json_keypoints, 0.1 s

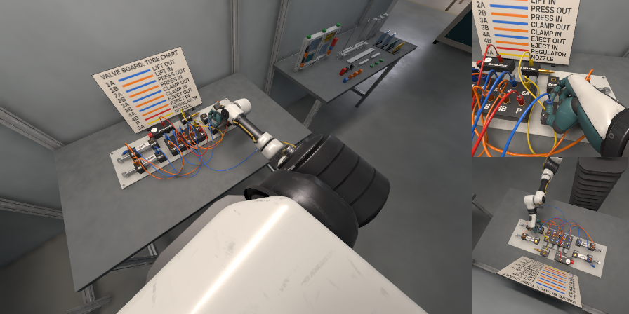R 530 -357 57, 19 51 -84, 94 -34 1, 2, tips 18 34 106, 19 58 109, 7 45 63, -10 43 56, -22 42 51. Base. Head -45 60. Camera 37 -51 695, 35 -35 -87, -71 -71 0
{"arm": {"points": [506.9, -418.6, 157.5, 519.3, -353.3, 57.0, 540.1, -360.8, 57.1], "thumb": [17.9, 34.2, 106.2], "index": [19.1, 58.0, 108.8], "middle": [6.7, 44.7, 63.0], "ring": [-10.5, 43.1, 55.7], "little": [-22.0, 42.1, 50.9]}, "base": [0.0, 0.0, 0.000], "head": [-0.784, 1.047]}

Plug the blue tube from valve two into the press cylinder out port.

{"arm": {"points": [504.7, -417.8, 140.8, 516.9, -352.4, 40.3, 535.8, -359.2, 40.2], "thumb": [20.7, 56.4, 93.1], "index": [22.7, 37.1, 93.9], "middle": [6.7, 45.2, 62.4], "ring": [-10.2, 42.8, 55.8], "little": [-21.6, 41.7, 51.2]}}
